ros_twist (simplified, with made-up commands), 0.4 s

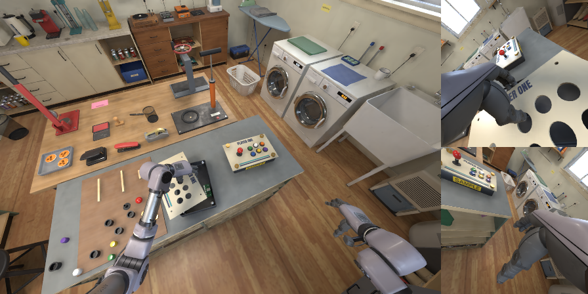R 398 -420 194, 0 0 -100, 100 0 0, 96, tips 15 -12 123, 26 105 124, 5 106 125, -16 106 122, -40 102 103. L 474 233 124, 8 -2 -100, -66 75 -6, 59, tips 15 -10 124, 24 -84 125, 5 -84 125, -12 -43 56, -28 -40 51. Base. Head 11 57. Camera 228 14 855, 53 11 -84, 20 -98 0

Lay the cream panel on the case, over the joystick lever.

right_twist: {linear: {x: 0.000, y: 0.000, z: 0.000}, angular: {x: 0.00, y: 0.00, z: 0.00}}
right_gripper: {position: 0.096}
right_thumb: {thumb_x: 0.000, thumb_y: 0.000, thumb_z: 0.000}
right_index: {index_x: 0.000, index_y: 0.000, index_z: 0.000}
right_middle: {middle_x: 0.000, middle_y: 0.000, middle_z: 0.000}
right_ring: {ring_x: 0.000, ring_y: 0.000, ring_z: 0.000}
right_little: {little_x: 0.000, little_y: 0.000, little_z: 0.000}
left_twist: {linear: {x: 0.009, y: -0.161, z: 0.002}, angular: {x: 0.02, y: -0.01, z: -0.52}}
left_gripper: {position: 0.044}
left_thumb: {thumb_x: 0.000, thumb_y: 0.000, thumb_z: 0.000}
left_index: {index_x: 0.000, index_y: 0.000, index_z: 0.000}
left_middle: {middle_x: 0.000, middle_y: 0.000, middle_z: 0.000}
left_ring: {ring_x: 0.000, ring_y: 0.000, ring_z: 0.000}
left_little: {little_x: 0.000, little_y: 0.000, little_z: 0.000}
cmd_vel: {linear: {x: 0.000, y: 0.000}, angular: {z: 0.000}}
head: {pan: 0.00, tilt: 0.00}
